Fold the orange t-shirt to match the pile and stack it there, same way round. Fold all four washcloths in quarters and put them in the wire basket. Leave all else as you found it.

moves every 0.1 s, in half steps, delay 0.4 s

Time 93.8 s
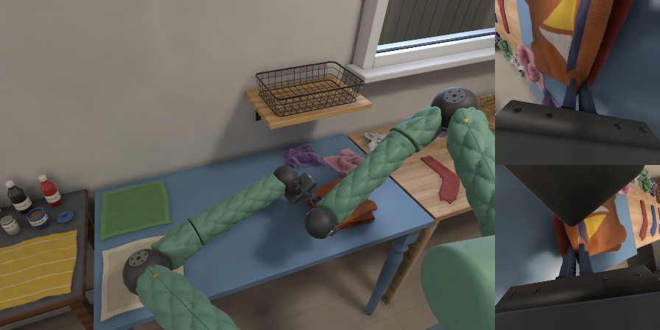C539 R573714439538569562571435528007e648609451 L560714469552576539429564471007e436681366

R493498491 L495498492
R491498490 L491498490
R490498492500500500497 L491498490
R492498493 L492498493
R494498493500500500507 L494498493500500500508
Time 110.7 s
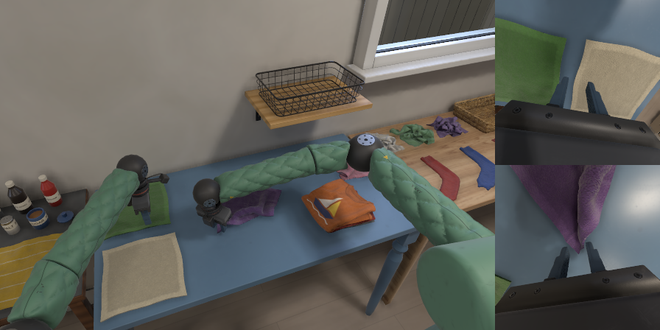C539 R474723438509598518589500455032e593646448 L416703432500600500530500405034e401651306

R532466516497524503500e521492508 L536502547502510501500
R547468528496528505500 L540502553502512501500
R556468534495528502500 L545504557500512500500
R559476537495528502500 L549506559500510500500
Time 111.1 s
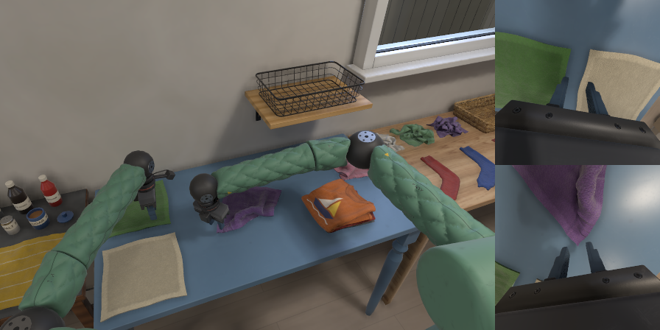C539 R473715436509598517587500450032e592642447 L420704439501600500527499404034e402652312

R559484537497528503500 L551508557500510500500
R560494539497532503500 L554510556502512501500e532508576
R561500542497536503500 L558510556502512501500
R565506548498538506500 L566510559500512500500
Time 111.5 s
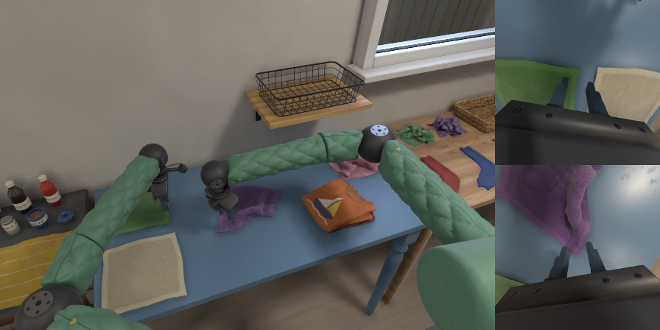C539 R483709442510599512575500434032e601639451 L428706451501600500519500402034e406651324

R567510555498538506500 L573512563500512500500
R571512561498538506500 L576514566502512501500e551512587
R568514559498538506500 L571514563502510501500
R566516559499538504500e555518508 L571514556502512501500
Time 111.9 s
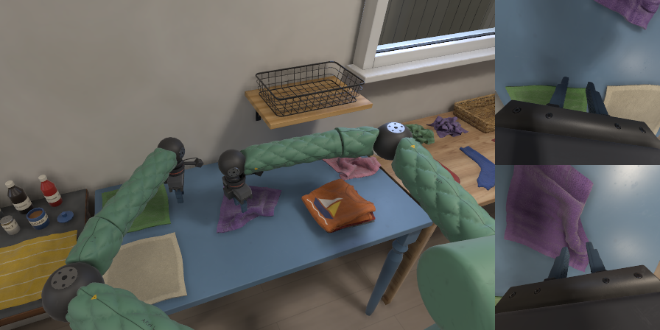C539 R496709451510599507556500417032e614640454 L440708463501600500511500401034e412652337

R564516558499538504500 L570516552500512500500
R557516553498536506500 L564516547500512500500
R551518551498536506500 L559516541500512500500
R544518548500530504500 L551516534502508501500
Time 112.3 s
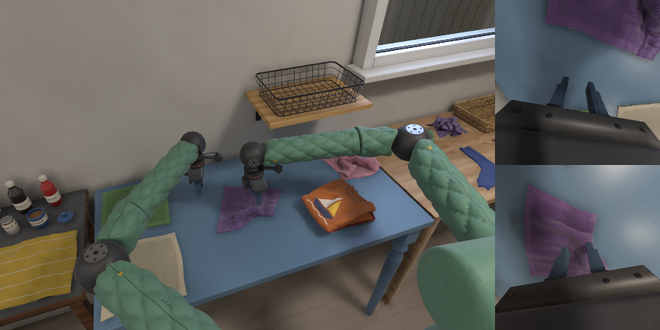C539 R510712464507600503530501405032e631643457 L455712477501600500502500400034e421654352

R538518542500522504500 L544516525502506501500
R531516537500516504500 L537516520500506500500
R526514533501512503500 L534514517e537510539
R521512525501510503500 L525512514502502501500e529508530
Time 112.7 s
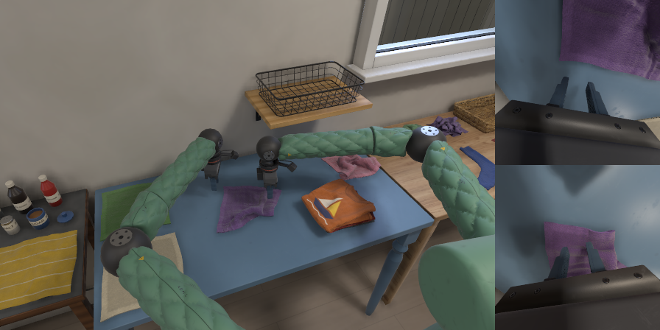C539 R522717476504600500504500400032e643646458 L469716487501600500493500400034e430656364

R515510518499508502500 L518508509502504501500e525516524
R508504512499506502500 L512506502
R504506506 L506504500
R501502503502502501500 L503500499
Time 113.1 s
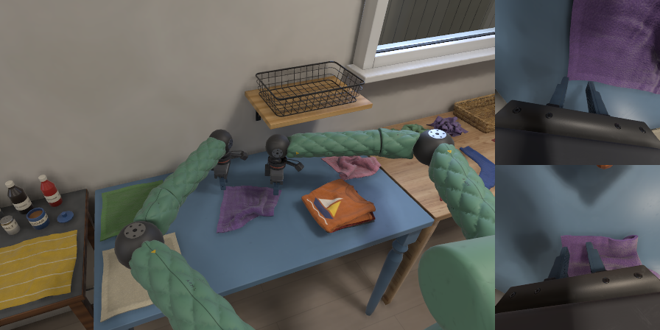C539 R528721484501600500492500400032e650649458 L476721491500600500490500401034e436658370

hold
hold
hold
R501496498
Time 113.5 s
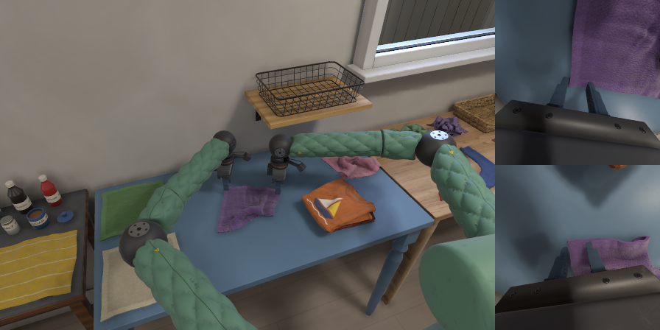C539 R530723487500600500489500401032e653650458 L478722493500600500488500401034e437659372

hold
R499496497 L499498497
hold
L499496497
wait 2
R501498498 L501498498
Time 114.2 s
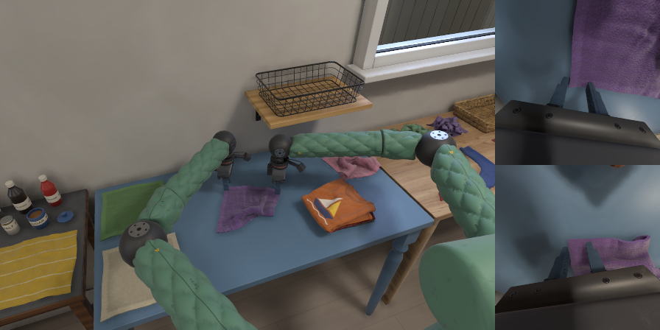C539 R530723487500600500488500401032e652650458 L478722493500600500488500401034e437659372

R501504498 L500506496
R501512498 L500514494
R501518498 L500518494
R501516498 L500516496
R501512498 L500512496
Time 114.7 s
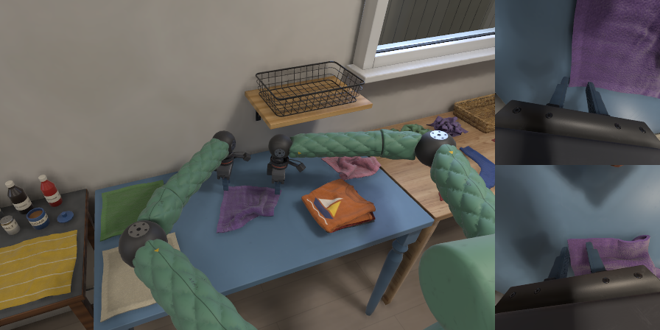C539 R529723487500600500488500401032e652650458 L478723493500600500488500401034e437659372

R501504498 L501504498
R501502498 L501502498
R501504498
L501502498
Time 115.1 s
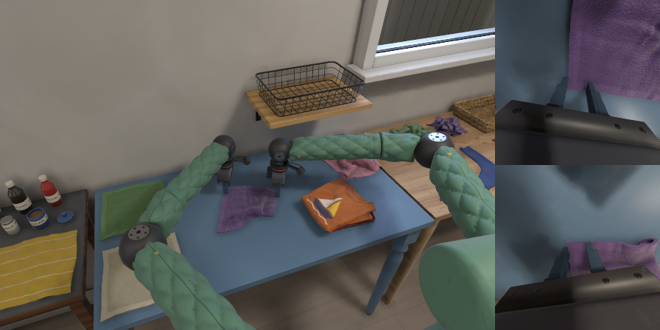C539 R530727487500600500488500401032e652652458 L478727492500600500488500401034e437661371

hold
hold
R500502496500500500495 L501502496500500500493
R500504494 L500504494
R501504492500500500490 L501502492500500500490
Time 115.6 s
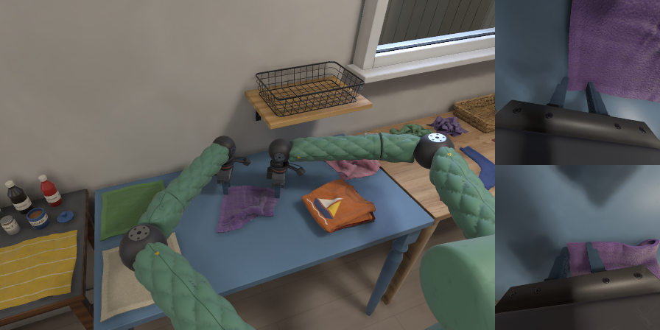C539 R530727487500600500488500401032e652653458 L478727492500600500488500401034e437662371

R501502492 L499502491500500500494
R499502491500500500493 L499502491500500500490
R499502491 L499502491500500500495
R499504491500500500495 L501502492500500500497
R499504491 L501502492
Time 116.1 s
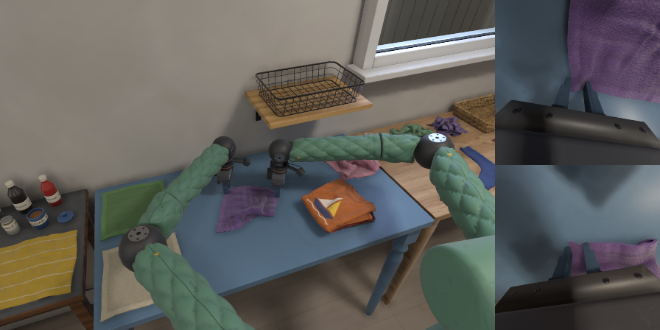C539 R529727486500600500488500401022e652653458 L478727491500600500488500401024e437662371

R502502490500500500496 L501502492500500500492
R501502492 L501504492
R500504494498500499495 L501504492498500499495
R500504494 L500502494
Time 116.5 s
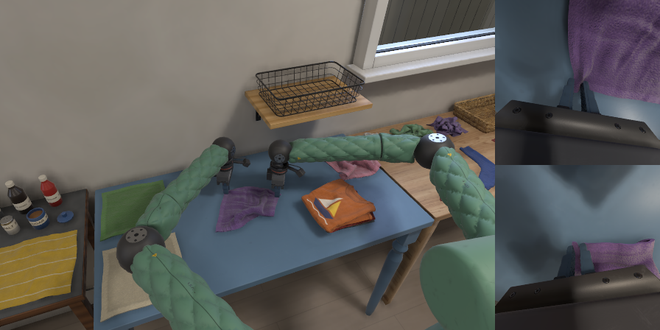C539 R529727485500600500488500401011e652653458 L478727490500600500488501401016e436662370

L501502496500500500500
hold
R501502496
hold
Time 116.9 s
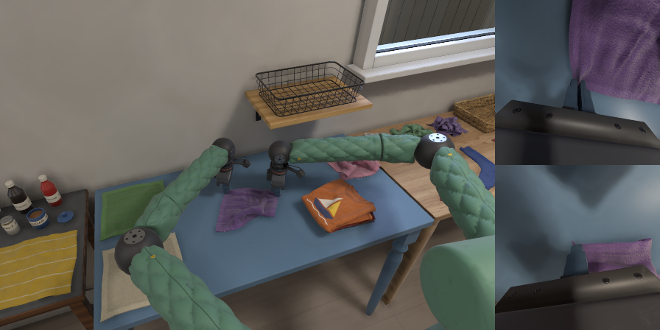C539 R529727484500600500488500401000e652653458 L478727489500600500488500401004e435662369

L501504498
hold
L501502496
R500504496
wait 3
R501494498
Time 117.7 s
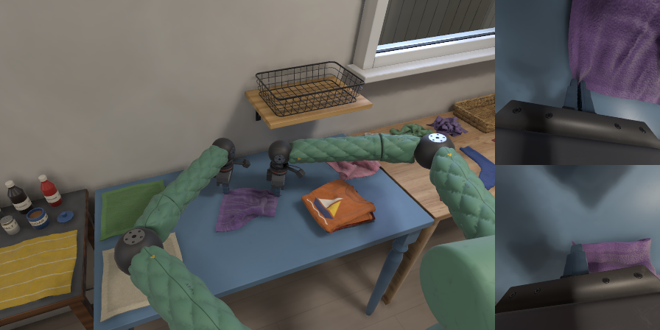C539 R529727484500600500488500401000e652653458 L478727489500600500488500401004e435662369

R503490497500500500510
R503488497500500500507
R501486498500500500515
R499486497
R499488497500500500520
R499490497
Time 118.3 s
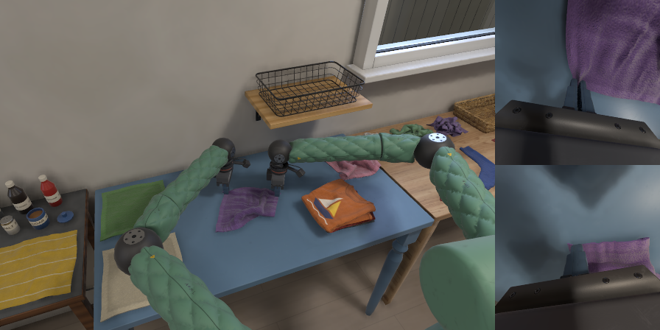C539 R529727483500600500488500401000e652653458 L478727489500600500488500401004e435662369

R499492497500500500519
R497494497
R497494497
hold
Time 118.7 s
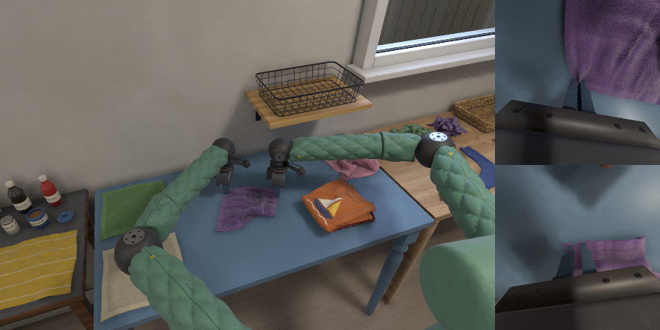C539 R529725483500600500488500401025e652652458 L478727489500600500488500401004e435662369

R499496497
hold
hold
R501500498
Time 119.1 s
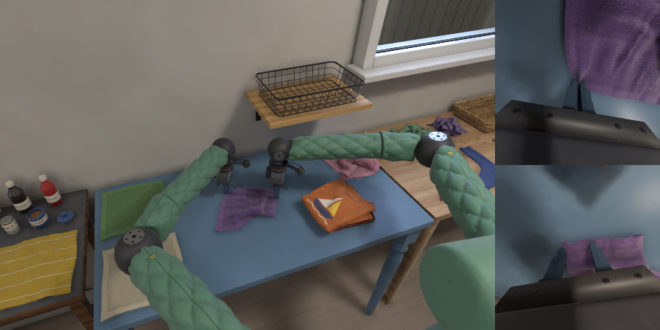C539 R528724483500600499488499401044e652651458 L478727489500600500488500401004e435662369

R501508496
R502516494
R502514494
R501508496
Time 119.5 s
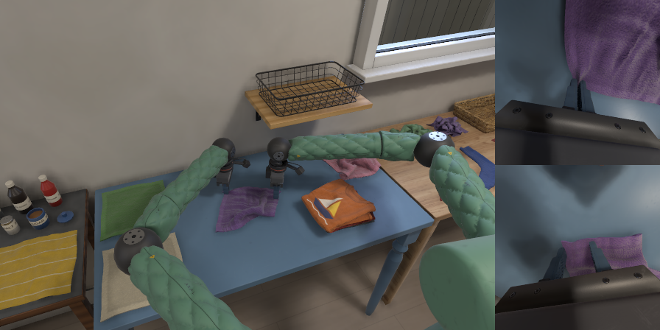C539 R528723483500600500488500401044e652651458 L478727489500600500488500401004e435662369

R501506498
R501506498
R501506498
hold
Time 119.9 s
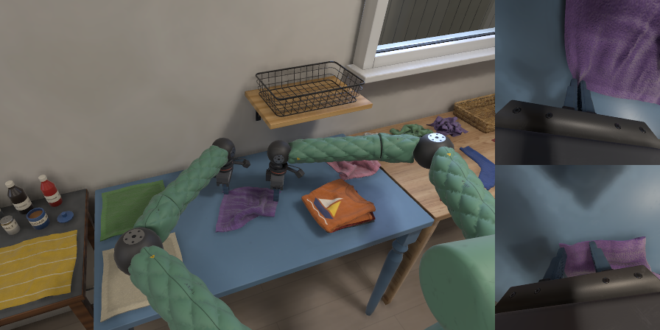C539 R528727482500600500488500401044e652653458 L478727489500600500488500401004e435662369

hold
R501504496500500500492
R500504496
R500506494500500500490
R501504492
R501504492
hold
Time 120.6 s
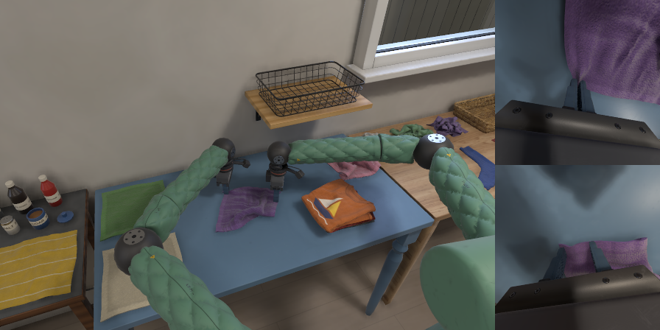C539 R528727482500600500488500401044e652653458 L478727488500600500488500401004e435662369

R500504494
R500504494500500500490
R501504492500500500490
R501504492500498500490
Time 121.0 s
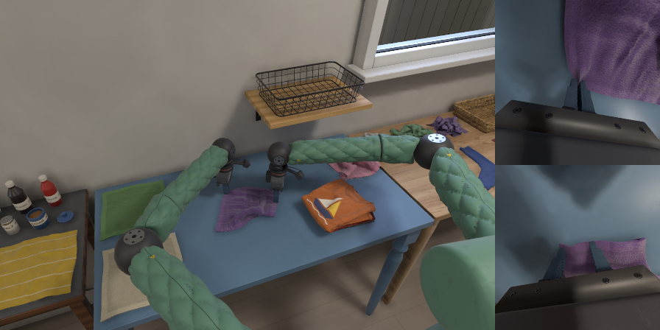C539 R528727481500600500488500401044e652653458 L478727488500600500488500401004e435662369

R500504494501498498490
R500504494501500498493
R500506494500500500493
R500506494
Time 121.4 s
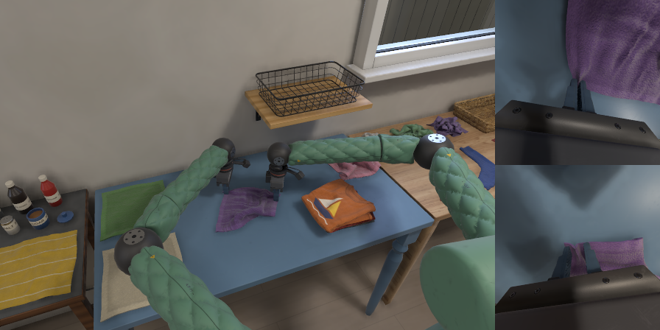C539 R528727481500600500488500401024e652653458 L478727488500600500488500401004e435662369

hold
R501504496
R501504496
hold
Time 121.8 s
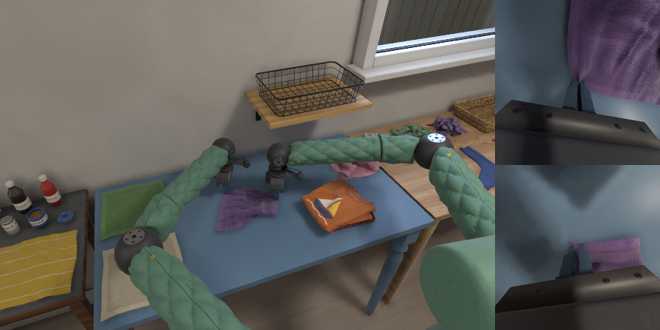C539 R528727480500600500488500401007e652653458 L478727488500600500488500401004e435662369

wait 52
R498502493 L498500493
R496498488 L496498488
R493490478498498499500 L492490476500498500500
R489480472500496500500 L489482466500496500500
R482468468500494500500 L484472458500496500500
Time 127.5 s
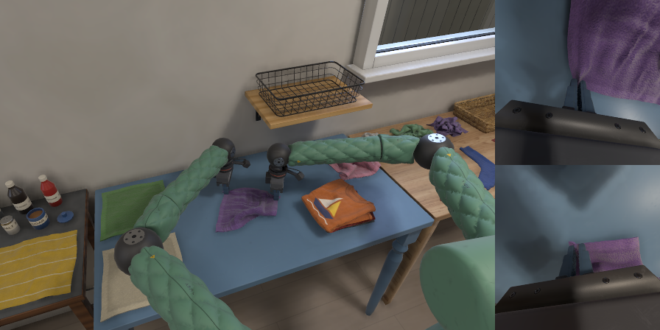C539 R528727480500600500488500401007e652653458 L478727488500600500488500401004e435662369

R476458466500494500500 L480466450500494500500
R469452469500490500500 L475460446500492500500
R464448476500486500500 L473456447498490499500
R464446482500486500500 L471452451498488499500e477480470
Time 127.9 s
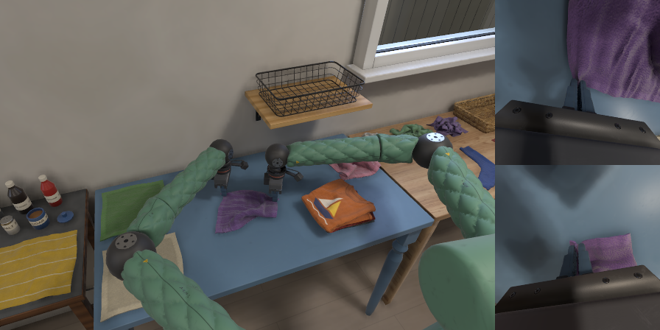C539 R526725476500600500490500400006e651652458 L476725483500600500490500400004e431662365

R465444485500484500500e456482498 L471450453500486500500e478478473
R466442483498484499500 L470444455499484502500
R470440484500486500500 L471444457500486500500
R471442485500484500500 L472444462500486500500
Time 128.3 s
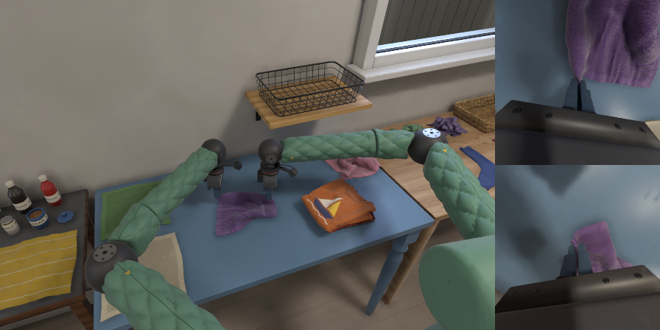C539 R519715470500600500498500400006e645648458 L470717473500600500496500400004e423659355

R476438491500484500500 L469440467500484500500
R477440494499486502500 L474438473498484499500
R475438499499486502500 L474436478498484499500
R475438505500486500500 L475434480499484502500e498476495
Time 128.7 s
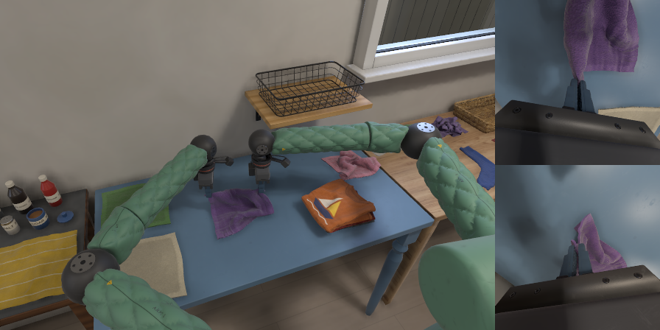C539 R511703467501600500510500400006e638642458 L463706463500600501507501400004e417653346

R473438509500486500500 L473430481499484502500e497472490
R475438514500486500500 L477428483500484500500e500476496
R478438519500486500500 L480428486500482500500e503480503
R483438522502486501500 L488428491500484500500e507476511
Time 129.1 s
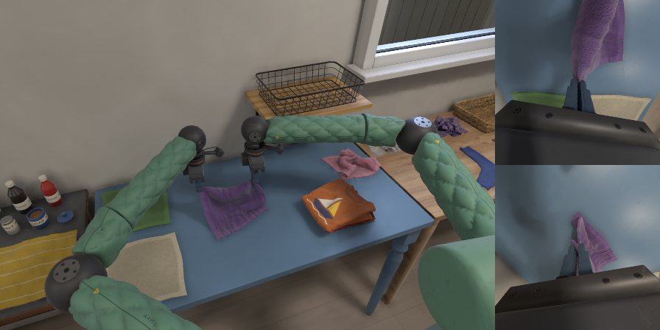C539 R505690467500600499521499402006e633637457 L456693458500600500518500402004e413648340

R489446524502488501500 L495432496500486500500e508478512
R490450526500490500500 L497436507500488500500
R490460526500492500500 L497446514499492502500
R490468526 L496458518499494502500
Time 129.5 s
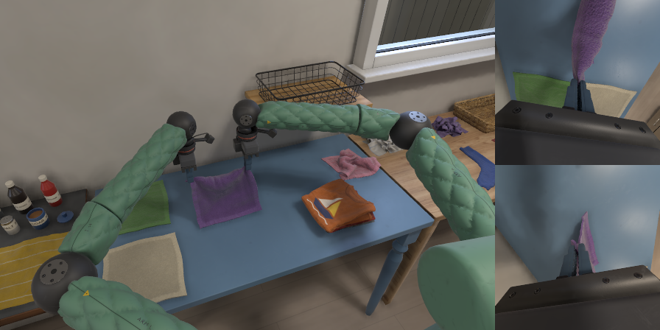C539 R500678470501600499531499405006e626631455 L451679455500600500530500405004e412642336

R493476519502496501500 L497468514500496500500
R498482512 L497476509500496500500
R500486506 L499482504
L501490503
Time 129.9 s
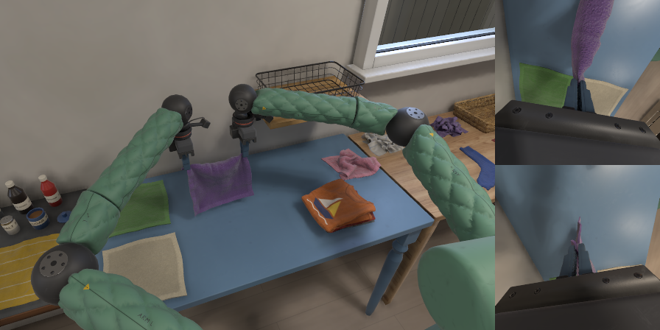C539 R497669475501600499537499407006e622626454 L450667456500600500536500407004e413636337

hold
hold
hold
hold
